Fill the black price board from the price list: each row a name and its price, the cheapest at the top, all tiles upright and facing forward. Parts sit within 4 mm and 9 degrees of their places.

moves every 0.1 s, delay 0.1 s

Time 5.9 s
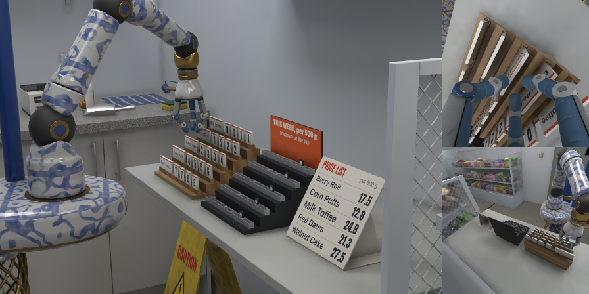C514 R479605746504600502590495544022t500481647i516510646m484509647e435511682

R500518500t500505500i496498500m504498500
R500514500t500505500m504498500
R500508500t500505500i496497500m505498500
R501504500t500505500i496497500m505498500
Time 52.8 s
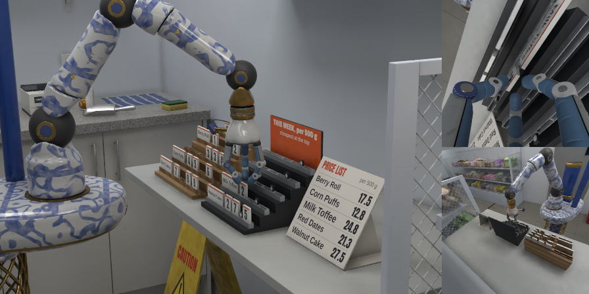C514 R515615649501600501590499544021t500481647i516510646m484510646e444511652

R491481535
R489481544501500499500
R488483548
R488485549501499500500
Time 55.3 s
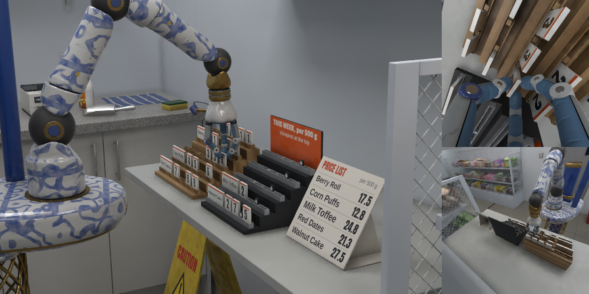C514 R502613699504600502590495544013t500487647i513508646m487508647e436508668

Ri496497500m499500499
Ri496497500m499500499
Rt500500499i496497500
hold
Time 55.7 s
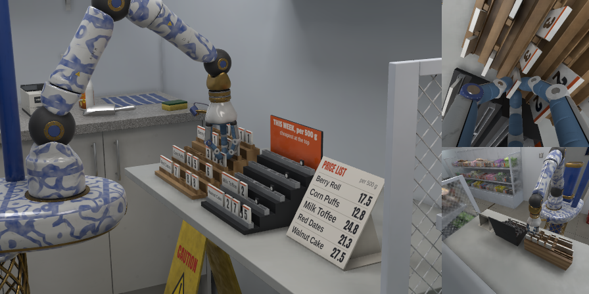C514 R502613699504600502590495544010t500487647i510507647m488507646e437508668

Rt500513493i486491490m513492492
R500495500t500525486i474484478m526484480
R500490500t500531479i468480468m532481471
R500484499i471480470m528482474
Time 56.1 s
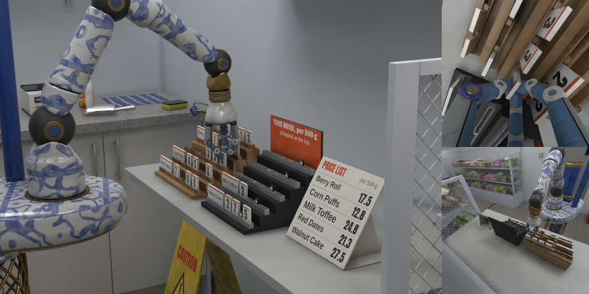C514 R502613699504600502590495544002t500489646i505505645m493505644e436508668

R501481495m527481475
R505480484i472479471m528481473
R508481471
R512483458500500501500
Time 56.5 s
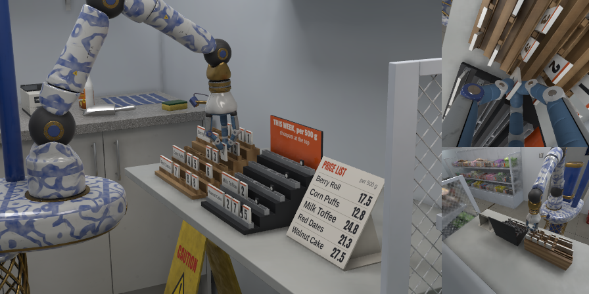C514 R503606696505600502590495544001t500490646i504505645m494505643e433506666

R514485450
R515488447499500501500
R515490447
R515492446i473478471
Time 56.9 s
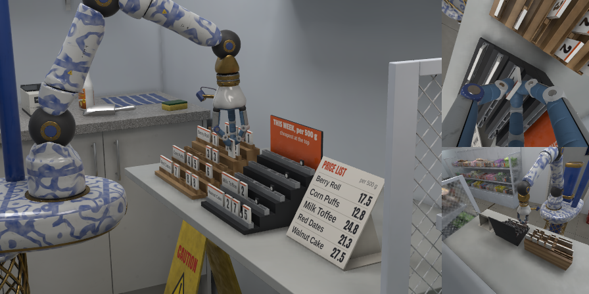C514 R508599677503600503590496544001t500490646i504505645m494505643e433505660

R515495446
R515501446499500501500
R515507449
R513517458
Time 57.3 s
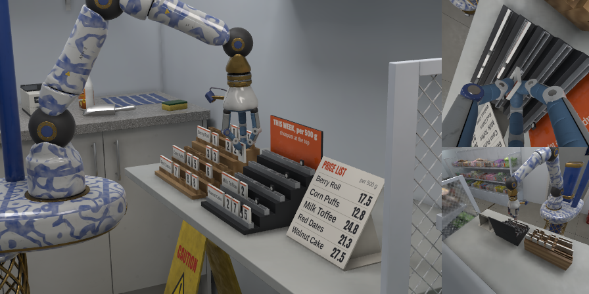C514 R515597654503600502590497544001t500490646i504505645m494505643e437507654

R509526468
R505532481
R502532491t499529479i473477471
R501524498
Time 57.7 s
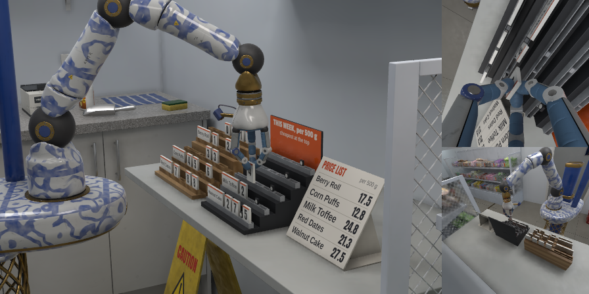C514 R519607640502600502590497544001t500490646i504505645m494505643e444511649

R500516500
R499507501
hold
hold
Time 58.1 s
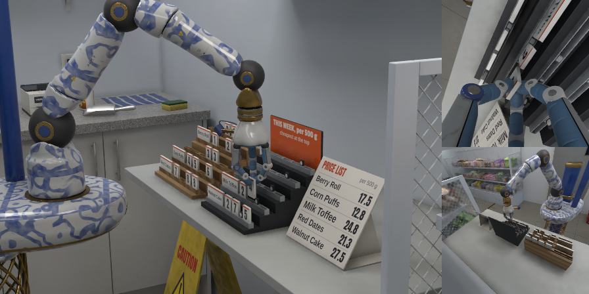C514 R519615640502600502590497544001t500490646i504505645m494505643e447513649

Rt499529479i474476471
R501500500
R501502500499500501500
R500505500
R500507500500501501500
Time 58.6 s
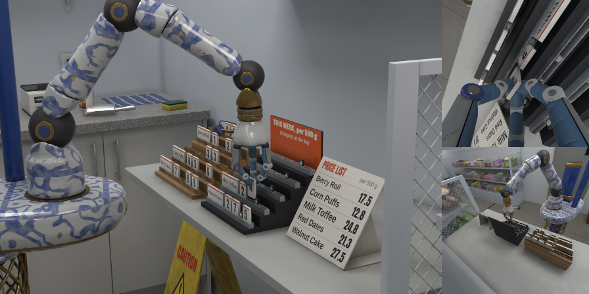C514 R519615640502600501590498544000t500490646i505505645m494505643e447514649

R500507500t499523485i478484480m522485481
R500507500t500508496i492492495m508495495
R500508500t500499500i501500500m499500500
R500507500t500499500i501500500
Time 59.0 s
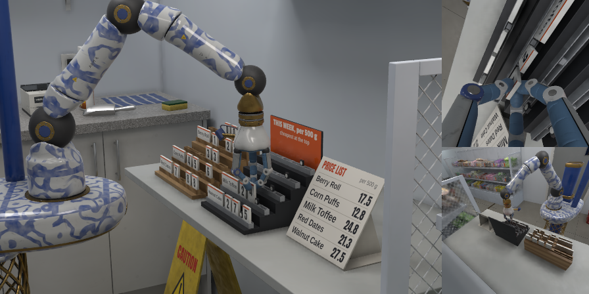C514 R519618640501600501590499543002t500489646i505505645m494506643e449515649

R500505500t500499499i501501499m499501499
Rt500499499i502501499m499501499
Rt500496500i506503500m495502501
R500500500t500495500i508503501m494502502
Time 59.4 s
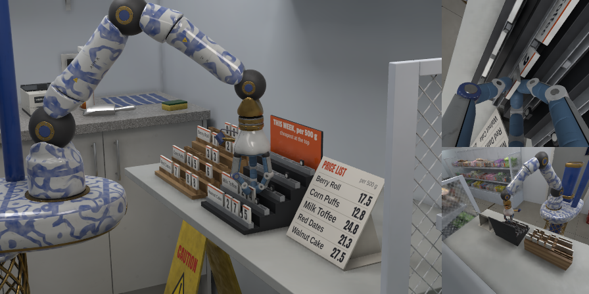C514 R519620640501600501590499543007t500486646i507507645m492507643e450515649

Rm494502502
Rt500498500i505501501m496501502
R500499500m497501502
R500495500
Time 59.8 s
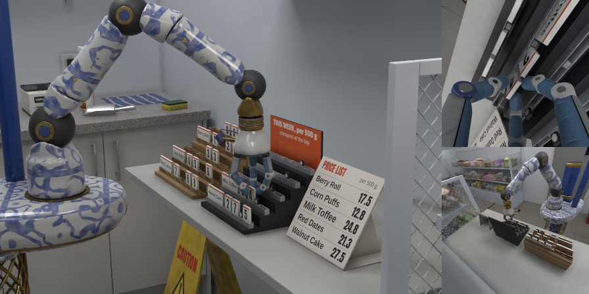C514 R519620640501600501590499543019t500481646i515509646m486509645e450515649

R499490500
R499484501m499500500
R497481504
R490482514
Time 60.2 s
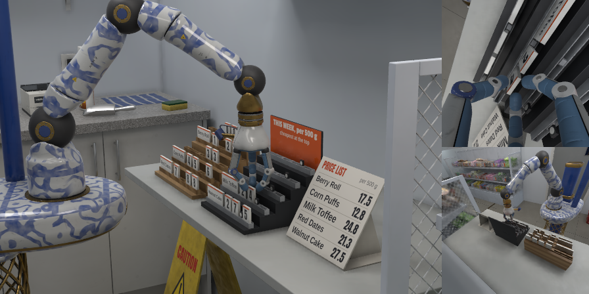C514 R519617640501600501590499543022t500481646i516509646m484510647e448514649

R482486525
R475490535500499499500
R470493542
R467496546501500500500
